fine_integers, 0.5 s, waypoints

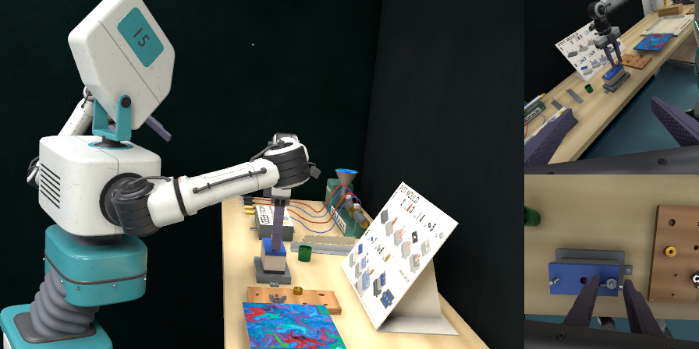R 491 -102 1007, 0 0 -100, -57 -82 0, 40. L 314 341 1199, 42 -77 -48, -91 -35 -22, 128. Base. Camera -412 -1364 1493, 54 82 -19, 84 -54 8
49114,-10225,100710,-29971,9395,-13,3962,31395,34121,119905,18858,-14798,13072,12800,0,0,0

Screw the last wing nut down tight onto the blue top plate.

49111,-10224,101054,-29898,9618,-10,5162,31392,34123,119905,18858,-14797,13073,12800,7,-5,-1
